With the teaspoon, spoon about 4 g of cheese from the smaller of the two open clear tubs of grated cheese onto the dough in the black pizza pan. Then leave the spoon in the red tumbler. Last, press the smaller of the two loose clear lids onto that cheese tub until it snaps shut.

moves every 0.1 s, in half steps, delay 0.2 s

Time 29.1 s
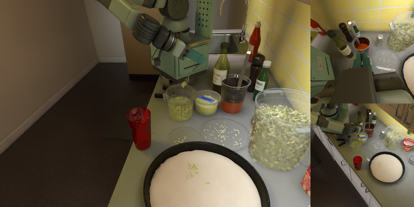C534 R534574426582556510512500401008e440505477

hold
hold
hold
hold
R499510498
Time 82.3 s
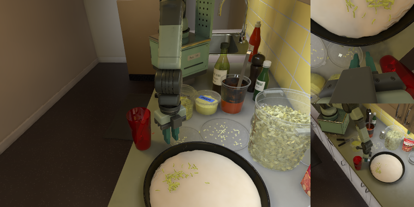C534 R500629381500600500411500454023e510505430

R499510498500490500500
R502510499500490500500
R501510497500492500500
R502510499500494500500
R500510500
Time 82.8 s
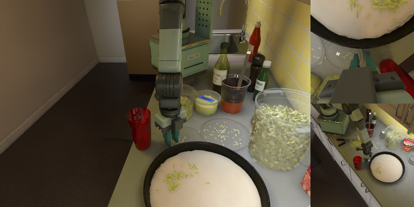C534 R501631381500600500416500446023e509507430

R500510500
R500510500
R500510500
R500508500
R500506500
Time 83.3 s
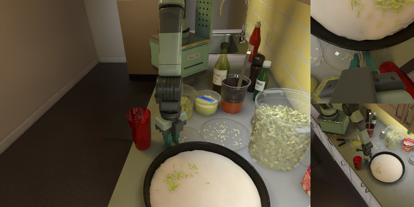C534 R500634381500600500417500444023e508509429

R500506500
R500508500
R500500500
hold
hold
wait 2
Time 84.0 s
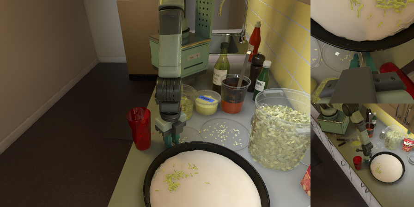C534 R500635380500600500417500445023e508510429

hold
R500500500500500500478
hold
R500498500
hold
hold
